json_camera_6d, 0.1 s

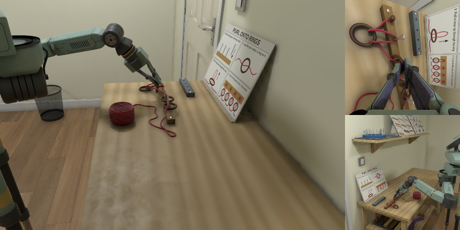R -70 -147 1038, 60 60 53, 79 -52 -32, 9. Base. Camera 462, 4 -87 -49
{"arm": {"position": [-0.070, -0.147, 1.038], "rotation": [-0.080, -0.612, 0.787, 0.793, -0.518, -0.322], "gripper": 0.009}, "base": [0.000, 0.000, 0.000]}

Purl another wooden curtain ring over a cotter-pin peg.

{"arm": {"position": [-0.091, -0.140, 1.047], "rotation": [-0.055, -0.550, 0.833, 0.699, -0.617, -0.361], "gripper": 0.000}, "base": [0.000, 0.000, 0.000]}
